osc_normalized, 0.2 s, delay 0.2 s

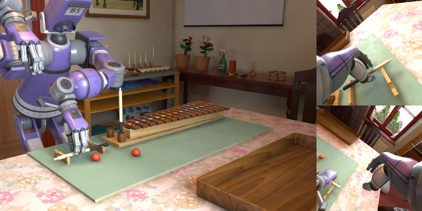R 563 -311 333, 0 0 -100, 100 3 0, 43, tips 15 18 125, 24 76 126, 6 77 126, -10 41 66. L 557 -183 48, 0 0 -100, -100 0 0, 27, tips 15 -26 125, 24 -67 125, 7 -68 125, -10 -40 66. Base. Camera 1508 -682 448, -71 66 -23, 68 73 0

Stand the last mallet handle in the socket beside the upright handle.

[0.000, 0.000, 0.000, 0.000, 0.000, 0.000, 0.09, 0.000, 0.000, 0.000, 0.000, 0.000, 0.000, 0.000, 0.000, 0.000, 0.000, 0.000, 0.000, -0.002, -0.001, -0.002, 0.000, 0.000, 0.000, 0.77, 0.000, -0.015, 0.000, 0.000, 0.017, 0.000, 0.000, 0.017, 0.000, 0.000, 0.000, 0.000, 0.000, 0.000, 0.000]
